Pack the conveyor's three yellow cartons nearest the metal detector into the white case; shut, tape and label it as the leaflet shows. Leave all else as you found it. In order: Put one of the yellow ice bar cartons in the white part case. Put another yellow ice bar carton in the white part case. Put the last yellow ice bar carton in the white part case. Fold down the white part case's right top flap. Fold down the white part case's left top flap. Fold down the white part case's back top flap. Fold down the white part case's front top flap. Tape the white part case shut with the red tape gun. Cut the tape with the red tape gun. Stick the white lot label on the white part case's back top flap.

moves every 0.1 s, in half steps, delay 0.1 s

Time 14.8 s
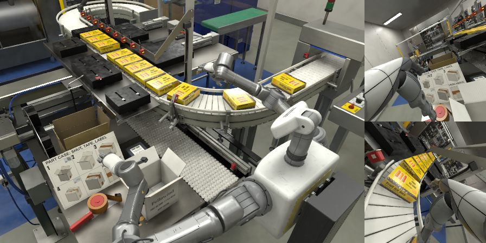C538 R534705607515595528430490571104t506465618i525637618m507637618r489637614e619704559 L423735462482591538575538446104t509510633i525388635m507387635r489387631e466692340

R377518503501484489500 L467532481451538504500
R380518502500486491500 L470530480453540505500
R392516501500486491500 L473528477455544504500
R410514501501488494500 L479526476459548502500
R439508501502492496500 L485522472462550499500
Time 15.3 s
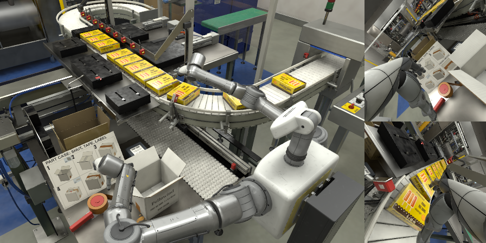C538 R502710608522593528421500561104t506465618i525637618m507637618r489637614e587694547 L413745455485599500548507412104t509510633i525388635m506387635r489387631e462686348

R467504499503494499500 L490520470466552496500
R487502500 L497516471472554497500
R498502499 L503514472478558495500
R503498499 L507512472485560495500
L512510472493560492500
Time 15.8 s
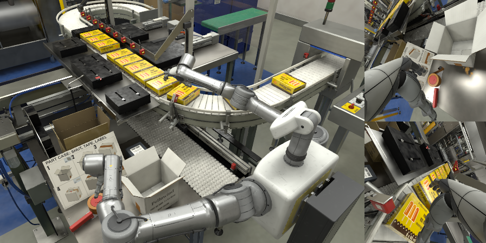C538 R491712608523593530418502557104t506465618i525637618m507637618r489637614e575688537 L410751446481596480499480402104t509510633i525388635m506387635r489387631e459686355

L519506471502560492500
L524502474510560494500
L529496479519558498500
L531492482527554500500
L529488488528544503500
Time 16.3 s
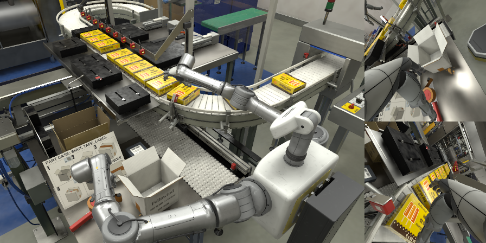C538 R491712608523593530418502557104t506465618i525637618m507637618r489637614e575688537 L415753441478597497445485418104t509510633i525388635m506387635r489387631e460687353

L524488492528534503500
L518490496521522502500
L511494496514514503500
L508496497
L505496498502504501500
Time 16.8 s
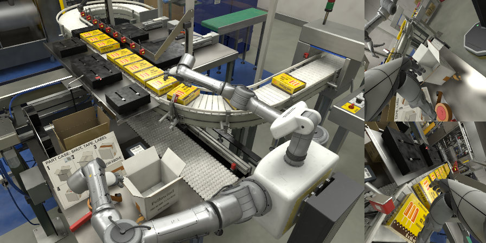C538 R491712608523593530418502557104t506465618i525637618m507637618r489637614e575688537 L420750440478594525424499435104t509510633i525388635m506387635r489387631e463686347

hold
hold
hold
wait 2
R509500496 L507496499
hold
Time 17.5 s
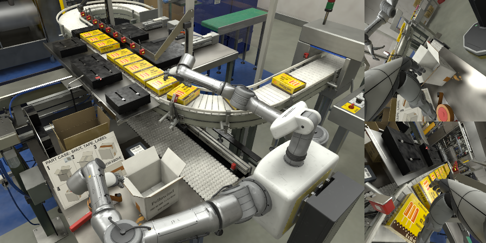C538 R491712608523593530418501557104t506465618i525637618m507637618r489637614e575688537 L420750440478594526423500437104t509510633i525388635m506387635r489387631e463686346

R509498496 L505496498
hold
hold
R504532502
R504564504
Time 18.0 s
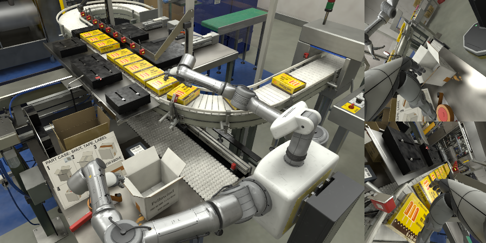C538 R492712608523593530418501557104t506465618i525637618m507637618r489637614e576689538 L421750440478594526423500437104t509510633i525388635m506387635r489387631e463685346

R504578504498500499500
R504572500
R506556496
R506540496t500502501i500497502m500498502r500498502
R506522496t500504505i500494505m500494505r500495504
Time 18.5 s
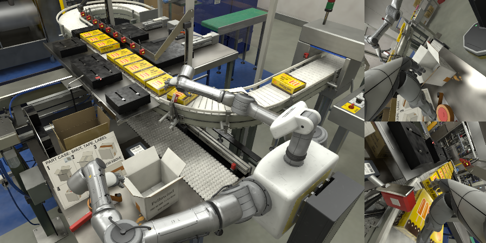C538 R491730609523593529418502557104t506465618i525637618m507637618r489637614e577700539 L421750440478594526423500437104t509510633i525388635m506387635r489387631e463685346

R504508497r500495504
R505502498t500504505i500495504m500494504r500495504
Rt501505503i500495504m500495504r500496504
R505502498t501505502i500499500m500495504r500496504
Rm500495504r500495504
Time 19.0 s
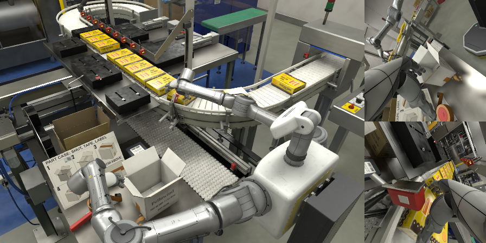C538 R491733609523593529418502557104t506471624i525631623m507629625r489630620e578702539 L421750440478594526423500437104t509510633i525388635m506387635r489387631e463685346

R505504498t500502501i500501499m500500499r500494504
Rt500501500r500494504
R506502496t500503500i500501500m500501499r500495503
R506502496t501504501r500495503
R505502498t501505501r500495503
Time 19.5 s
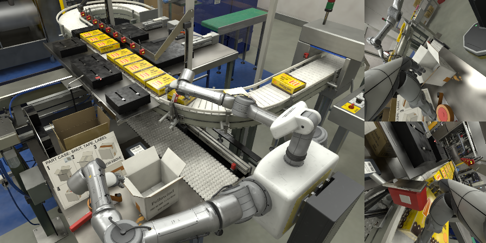C538 R491734609523593529418502557104t507476626i525631623m507628625r489623626e578702539 L421750440478594526423500437104t509510633i525388635m506387635r489387631e463685346

R505502498t501504502r500494503
R505504498t500504503r500494503
R505506498t500506502i500496502m500497501r500502498
R505508498t500520505i499489505m500493502
Rt500534505i499483506m500490502r501502498
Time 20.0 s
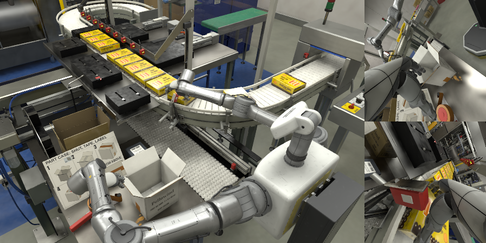C538 R491734609523593530418502557104t508481628i525629624m507628626r488622627e578703539 L421750440478594526423500437104t509510633i525388635m506387635r489387631e463685346

Rt500535505i499483506m500489503r501499500
R504506500t499535504m500488503r501497501
Rt499534504r501496502
Rt499533504m500488503
Rt499533504
R505502498501500503500t499533504e504500504
R507498499501500507500t499533504i500484506
R509492500499500511500t498533504
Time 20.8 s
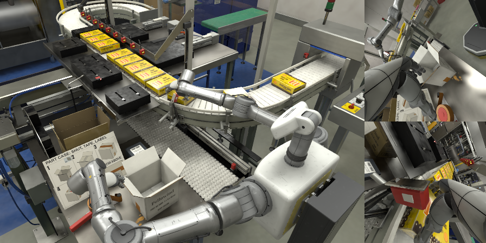C538 R492734609522593531418501557104t508485629i525627625m507627626r488622626e579703540 L421750440478594526423500437104t509510633i525388635m506387635r489387631e463685346

R511484501497500514500t498533505
R513464502486498520500t499534504i498485505r500497501
R520448501474498525500t499534504i498486505
R532440489468504528500t499534504
R547444479466508528500t499533504
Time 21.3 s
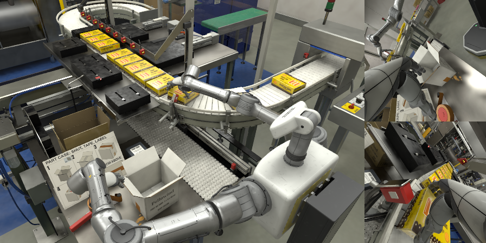C538 R493729609509597521418496557104t508485629i526626625m507626626r488622626e586703545 L421750440478594526423500437104t509510633i525388635m506387635r489387631e463685346

R563446474466512528500t499533504
R575452471468516528500t499533504r500496501
R582458470468518528500t499533504
R586462472469518529500t499533504e585540523
R590464474471516530500t499533504
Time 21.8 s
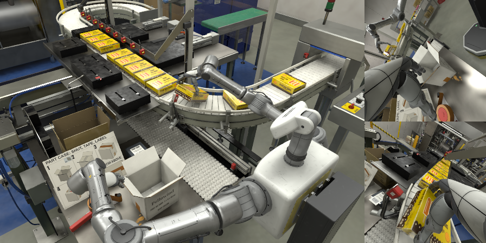C538 R508716601484598492427494568104t508485630i526626625m507626626r488622626e606710554 L421750440478594526423500437104t509510633i525388635m506387635r489387631e463685346

R590468478471516530500t499533504
R588472486471514530500t499533504r501495502
R583476495470512532500t498533504i498486505
R574484508469508534500t498533504
R567490523470502532500t498533504
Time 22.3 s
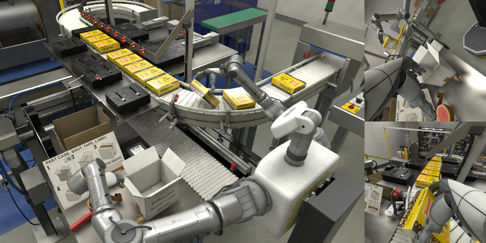C538 R528708595458587475439494579104t508485630i525627625m507626626r488621626e629723556 L421750440478594526423500437104t509510633i525388635m506387635r489387631e463685346

R560498533469500531500t498533504
R555504537468500533500t498533504
R554510539471500535500t498532504
R555514537473500536500t498532504i499486505
R554516534473500536500t498533504
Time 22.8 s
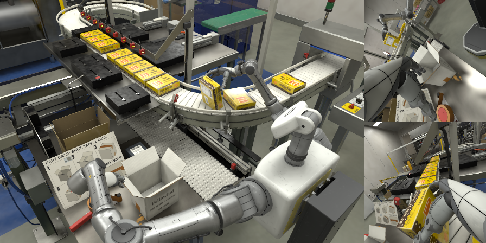C538 R544706603433557452442499581104t508485630i525627625m507626627r488620627e640733553 L421750440478594526423500437104t509510633i525388635m506387635r489387631e463685346

R549516532477500533500t498524504i500490504m500491502r500498501
R530506520487500520500t499508502i500497502m500497501r500499500
R513500505496500507500t500500499i500501500m500501500r500501500
Ri500500499m500501499r500501499
Rt500501500i500500499r500502499
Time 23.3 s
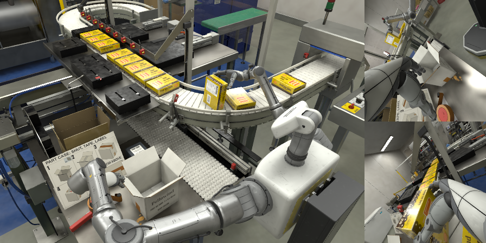C538 R553708609423532445441500581104t508483629i525628625m507628626r488620627e643739550 L421750440478594526423500437104t509510633i525388635m506387635r489387631e463685346

Rt500500501i500500499m500500498r500502499
Rt500498500i500502498m500503497r500504497
Rt499490497i500507494m500507494r501509493
Rt499485491i500511490m500510492r501511492
Rt499487491r501509493
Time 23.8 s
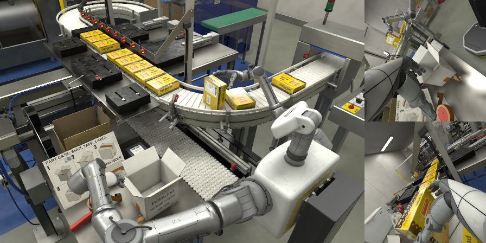C538 R553708609423533445442500581104t507479628i525632621m507632622r488626623e643740550 L421750440478594526423500437104t509510633i525388635m506387635r489387631e463685346

Ri500504496m500503497r500507495
Ri500500501m500499501
R504494500502498501500i500498503r500502498
R512474508514488498500t500499499i500498503r500501499
R521452515530478495500i500497502
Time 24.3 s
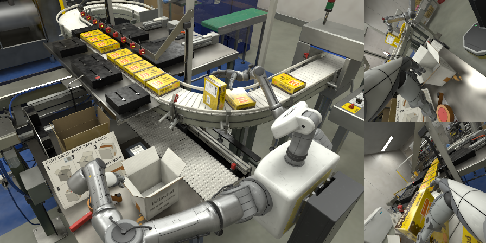C538 R553708609423533445441500581104t506466619i525640614m507638617r489637615e643739550 L421750440478594526423500437104t509510633i525388635m506387635r489387631e463685346

R523446516539472493500
R517452511542470492500t500501500i500498502m500498502r500498502
R507460504544468493500t500504504i500496505m500495505r500495505
R499468497545466491500t501508507i500492507m500491507r500491507
R494476495547464490500t501511508i500490508m500490508r500490508
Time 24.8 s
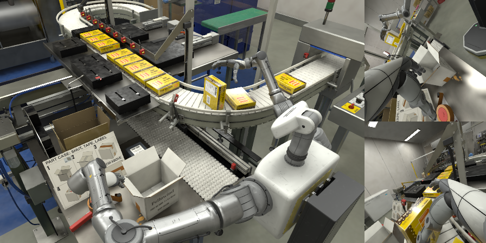C538 R558697613441556442422479559104t506466619i525636619m507635620r489635616e638719558 L421750440478594526423499437104t509510633i525388635m506387635r489387631e463685346

R490480493549464491500t501512506i500489508m500489508r500489508
R489482490549464491500t501509504i500489508m500489508r500489507
R488484487550464490500i500489507m500489507r500489507
R489486486552462490500t500503501i500489506m500489505r500489505
R488488485552462490500t500504501i500489504m500489502r500489503
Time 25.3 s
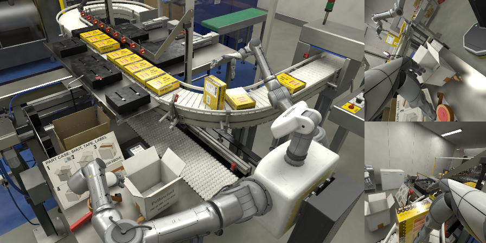C538 R556693611465584458406468516104t508482629i525619632m507618633r489618629e628700560 L421750440478594526423499437104t509510633i525388635m506387635r489387631e463685346

R488490485552462490500t501506503i500488502m500489501r500489501
R486490484551460492500i500490501m500489500r500489500
R488490485549462491500t501506503m500495500r500496500
R488490483549464491500t501508502i500496500m500495500r500496500e491474500
R492492485545466491500t501510502i500497500e500480500 Le495502509
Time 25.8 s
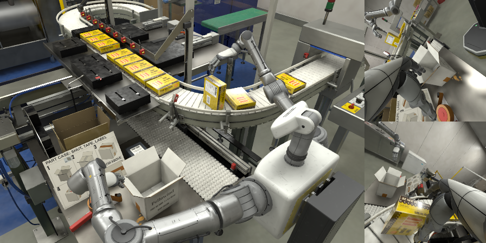C538 R552692609481598493407480468098t509488632i525603636m507602635r489602631e621691560 L421750440478594526423500437104t509510633i525388635m506387635r489387631e463685346

R496494487537470494500t502510501i500497500r500497500e504482500
R497496492524480497500t501505500e503488499
R500498496515488497500t501503500
R500498496507494499500i500501500e497490501
R502500496504498500500t500508501i500497500m500497500
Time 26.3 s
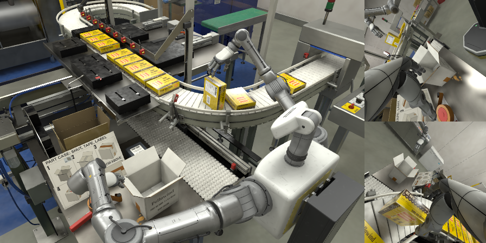C538 R550690608486597520417499444082t510500634i525599636m507599635r489599631e623688560 L421750440478594526423500437104t509510633i525388635m506387635r489387631e463685346

Rt500501500i500500499m500499500
Rt500501500i500500499
Rt500511500i500495501m500497500
Rt500500499i500500501m500501500
Rt500498499i500501500
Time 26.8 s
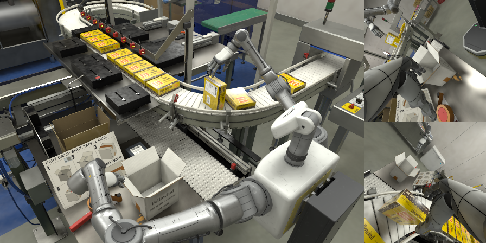C538 R550690608486597522418501443075t511506634i525597635m507597635r489599631e624688560 L421750440478594526423500437104t509510633i525388635m506387635r489387631e463685346

hold
R503498499
R502498501
hold
hold
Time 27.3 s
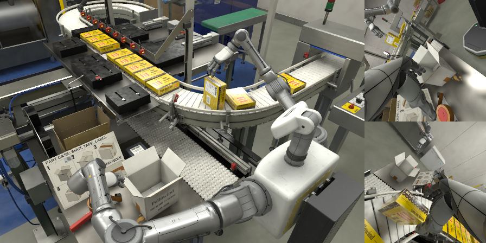C538 R549690608486597521418500443078t511504633i525598635m507598635r489599631e624687560 L421750440478594526423500437104t509510633i525388635m506387635r489387631e463685346

hold
R497520485499498502500
R489540472499494502500
R493548478
R498544490
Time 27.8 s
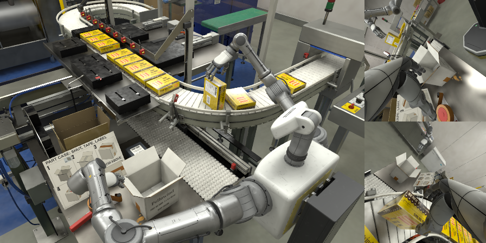C538 R547696604485597521419500441078t511504633i525598635m507598635r489599631e625692560 L421750440478594526423500437104t509510633i525388635m506387635r489387631e463685346

R502542496
R504538497
R504524497
hold
R503498499
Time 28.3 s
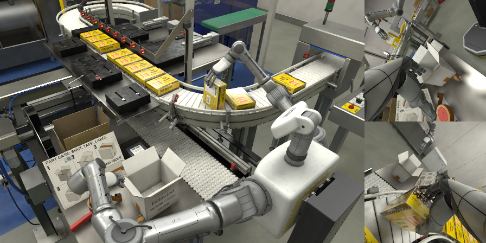C538 R547705604485597521419500441078t511504633i525598635m507598635r489599631e628700560 L421750440478594526423500437104t509510633i525388635m506387635r489387631e463685346

Rt500503500i500498500m500498500r500499500
Rt501506500i500495500m500495500r500495500
Rt501506500i500495500
Rt501506500i500495500m500495500r500495500
Rt501505501i500495500m500495500r500495500
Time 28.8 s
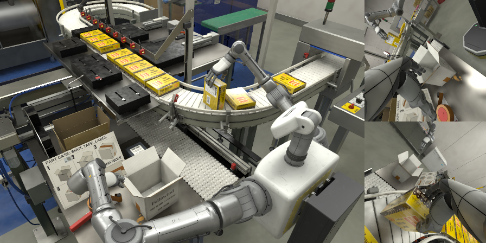C538 R547705604485597521419500441068t512509633i525594635m507594635r489595631e627700560 L421750440478594526423500437104t509510633i525388635m506387635r489387631e463685346

Rt501505501i500495500m500495500r500495500
Rt501504500i500495500m500495500r500495500
Ri500495500m500495500r500495500
Rt500498500i500495500m500495500r500495500
Ri500499500m500495500r500495500
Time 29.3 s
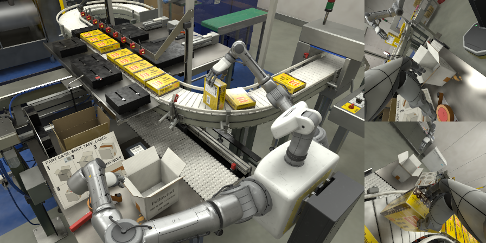C538 R547705604485597521419500441056t513514634i525586635m507586635r489587631e627700560 L421750440478594526423500437104t509510633i525388635m506387635r489387631e463685346

Rt500508500i500497500m500499500r500495500
Rt502525497i499489499m500496499
Rt503537492i499482497m500493498r500495499
Rt503538490i498480496m500490497r500494499
Rt504539489i498478495m500488497
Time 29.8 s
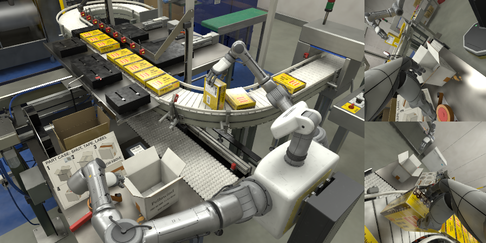C538 R547705604485597521419500441052t513516634i525584635m507585635r489584632e627700560 L421750440478594526423500437104t509510633i525388635m506387635r489387631e463685346

Rt503538489i498477495m500487497
Rt503538489r500493499
Rt503538489
Rt503538489m499488497
R504494497t503538489
R504476497t503538489
R503454499t503538489
R504440497t503538489
R503436495t503538489
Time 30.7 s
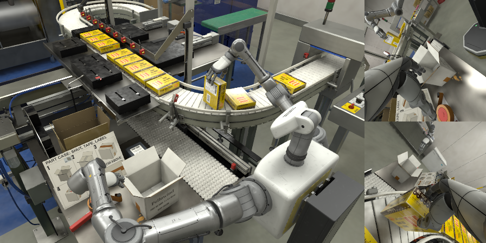C538 R547701604485597520419500441051t513517634i525584635m506584635r489584632e626697560 L421750440478594526423500437104t509510633i525388635m506387635r489387631e463685346

R501440489t503538489
R493450478t503538489
R473468446t503538489
R455482412500498500500t503538489
R443494391t503538489i499478495
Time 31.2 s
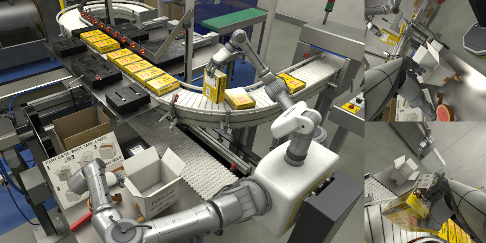C538 R544688598485597521419500441051t513517634i525584635m506584635r489584632e622690560 L421750440478594526423500437104t509510633i525388635m506387635r489387631e463685346

R440496380t503538489
R438498379499498502500t503538489
R439498382t502538489
R438502383t502538489
R436504387499496502500t502538489
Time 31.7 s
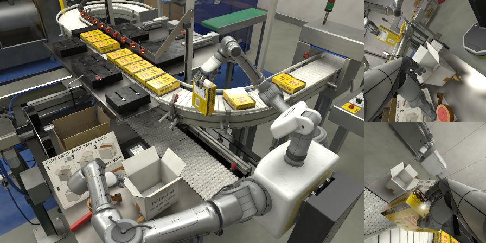C538 R527688568485597521420500440051t513517634i525584635m506584635r489584632e615697558 L421750440478594526423500437104t509510633i525388635m506387635r489387631e463685346

R435508393t502538489
R435514398t502538489
R434520404t502538489
R433524410499498502500t502538489
R433528416t502538489
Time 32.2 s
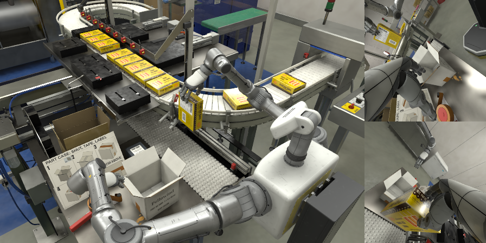C538 R508692539484597521421500439051t513517634i525584635m506584635r489584632e599700553 L421750440478594526423500437104t509510633i525388635m506387635r489387631e463685346

R432534423t502538489
R430538426500498500500t502538489
R429540428t502538489
R429540428t502538489
R430540431t502538489
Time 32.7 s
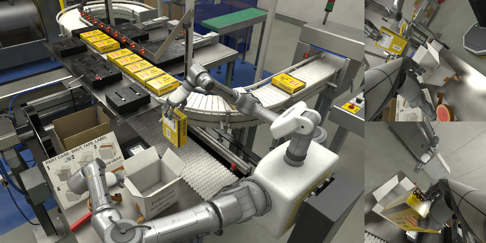C538 R488703518485597520422501438051t513517634i525584635m506584635r489584632e583703543 L421750440478594526423500437104t509510633i525388635m506387635r489387631e463685346

R429542432501498503500t502538489
R430542431t502538489e450502452
R430542431t502538489e456484458
R431540433t502538489
R438534441t502538489
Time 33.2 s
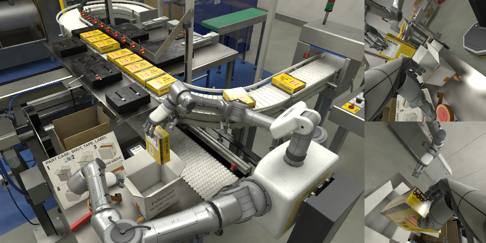C538 R467715499485597520422501437051t513517634i525584635m506584635r489584632e569703530 L420750440478594526423500437104t509510633i525388635m506387635r489387631e463685346

R449528450500498504500t502538489
R465518467t502538489
R480510481t502538489
R493502492t502538489
R500498496t502538489
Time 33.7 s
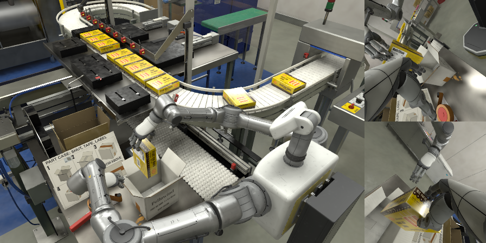C538 R454723487484597520423500436051t513517634i525584635m506584635r489584632e559704519 L420750440478594526423500437104t509510633i525388635m506387635r489387631e463685346

R503496499500500500500t502538489
Rt501538489
Rt501538489
Rt501538489
Rt501538489
Rt501538489
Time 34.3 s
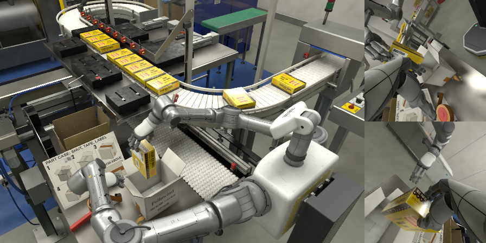C538 R453724487484597520423500436051t513517634i525584635m506584635r489584632e559704518 L421750440478594526423500437104t509510633i525388635m506387635r489387631e463685346

Rt501538489m500489498
R506494501t501538489
Rt501538489
Rt501538489
Rt501538489
Rt501538489
R505514498499500502500t501538489
R506550496497500505500t501538489
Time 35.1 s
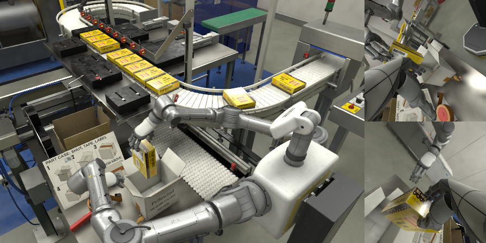C538 R454724487484597520423500436051t513517634i525584635m507584636r489584632e559704519 L421750440478594526423500437104t509510633i525388635m506387635r489387631e463685346

R506578496495500509500t501538489
R508584497495498509500t501538489
R508584497494498508500t501538489
R508584497494500508500t501538489
R508586497496500507500t501538489
